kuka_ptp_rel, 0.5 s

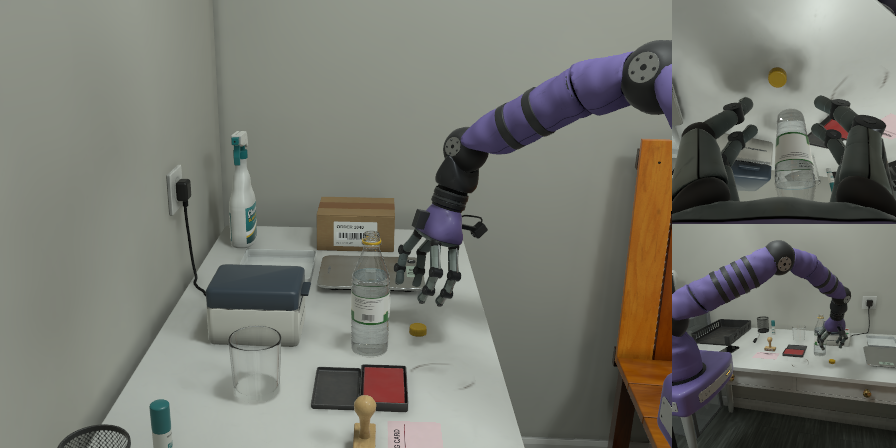R joints -26 59 25 68 -5 51 -164, 510 460 94, -14 27 -95, -90 -43 1, 68, tips 18 -42 147, 18 42 147, -18 42 147, -18 -42 147. Torso joints 532. Camera -657 536 614, 94 6 -33, 6 -100 0

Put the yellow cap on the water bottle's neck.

PTP_REL {A1 -0.52, A2 3.30, A3 -0.27, A4 -2.26, A5 -0.60, A6 -0.95, A7 -0.41}
GRIP(68.1)
